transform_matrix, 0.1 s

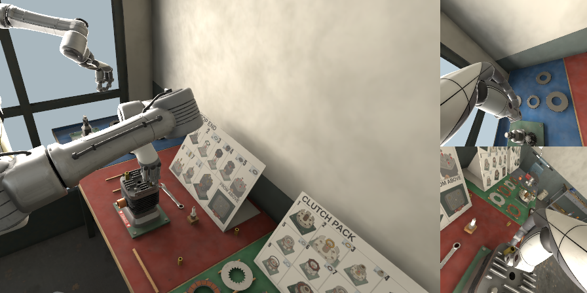R 489 -24 1042, 0 -1 -100, -2 -100 1, 9, tips 16 33 134, 17 69 135, 7 47 79, -11 44 71. L 504 439 1169, 0 0 -100, -87 -50 0, 0, tips 19 -44 121, 19 -57 123, 7 -47 74, -11 -45 65. Base. Camera 155 -748 1757, 53 62 -58, 80 -59 11
right matrix: 1.000 -0.019 0.000 0.489 -0.019 -1.000 -0.011 -0.024 0.000 0.011 -1.000 1.042; gripper: 0.009; thumb: 0.016 0.033 0.134; index: 0.017 0.069 0.135; middle: 0.007 0.047 0.079; ring: -0.011 0.044 0.071
left matrix: 0.501 -0.865 0.003 0.504 -0.865 -0.501 -0.002 0.439 0.003 -0.001 -1.000 1.169; gripper: 0.000; thumb: 0.019 -0.044 0.121; index: 0.019 -0.057 0.123; middle: 0.007 -0.047 0.074; ring: -0.011 -0.045 0.065
base: 0.000 0.000 0.000

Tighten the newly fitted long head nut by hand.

right matrix: 1.000 -0.020 0.002 0.489 -0.020 -1.000 -0.012 -0.024 0.002 0.012 -1.000 1.044; gripper: 0.005; thumb: 0.017 0.036 0.134; index: 0.017 0.066 0.135; middle: 0.007 0.047 0.080
left thumb: 0.019 -0.046 0.121; index: 0.020 -0.055 0.123; ring: -0.010 -0.045 0.066
